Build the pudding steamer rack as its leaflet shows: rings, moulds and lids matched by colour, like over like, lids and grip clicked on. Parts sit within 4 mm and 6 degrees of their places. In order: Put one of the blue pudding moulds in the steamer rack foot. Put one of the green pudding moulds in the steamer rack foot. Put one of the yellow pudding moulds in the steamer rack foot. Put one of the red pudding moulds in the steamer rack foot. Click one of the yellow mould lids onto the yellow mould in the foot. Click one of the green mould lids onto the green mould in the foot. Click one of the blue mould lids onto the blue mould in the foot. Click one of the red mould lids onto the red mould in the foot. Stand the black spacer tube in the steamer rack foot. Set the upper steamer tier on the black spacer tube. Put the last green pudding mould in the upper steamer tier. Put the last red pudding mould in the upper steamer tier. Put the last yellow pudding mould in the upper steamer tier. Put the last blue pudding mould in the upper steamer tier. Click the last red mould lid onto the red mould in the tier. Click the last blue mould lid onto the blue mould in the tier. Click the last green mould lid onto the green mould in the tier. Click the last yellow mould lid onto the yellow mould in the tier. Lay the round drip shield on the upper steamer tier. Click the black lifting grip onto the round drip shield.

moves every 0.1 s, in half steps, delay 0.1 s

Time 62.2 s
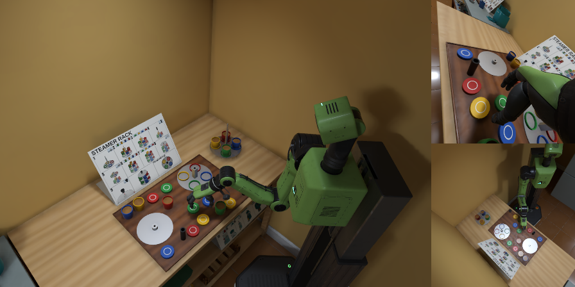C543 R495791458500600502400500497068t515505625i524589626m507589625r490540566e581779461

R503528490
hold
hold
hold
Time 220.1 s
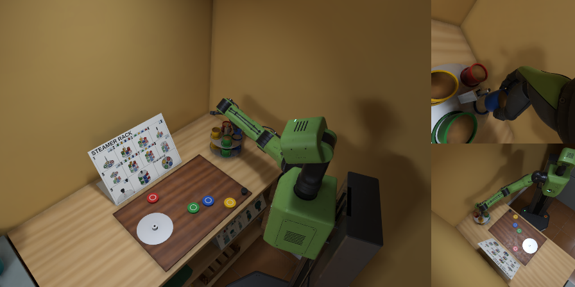C543 R539774581532594488535500594044t516515624i524574625m506575626r489543556e567736510

R500508500500498500500t501523496
hold
R499498498
hold
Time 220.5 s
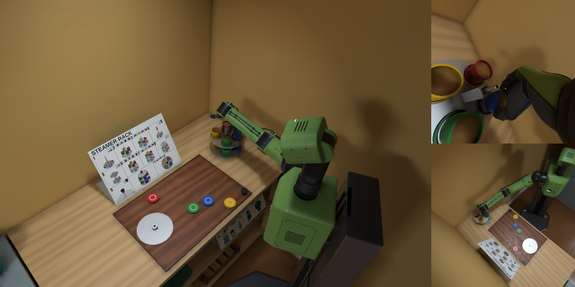C543 R539778581532594488534500594044t516515624i524574625m506575626r489543556e567737509

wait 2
R500502500501502502500
R498506501502504503500
R498512501t500523496
R499516498
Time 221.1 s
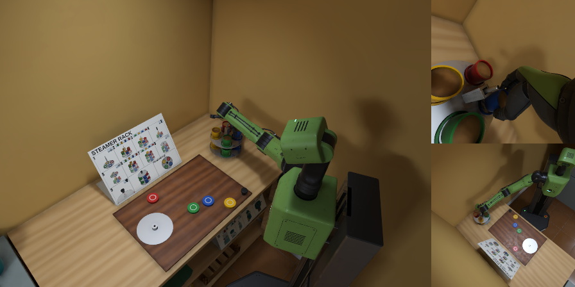C543 R539779581531594488535500594044t516515624i524574625m506575626r489543556e567737509

R499518498500498500500
R500516500t500518497i499492499m500491498
Rt500506499i500497499m500497499
Rt500499500i500501500m500501500
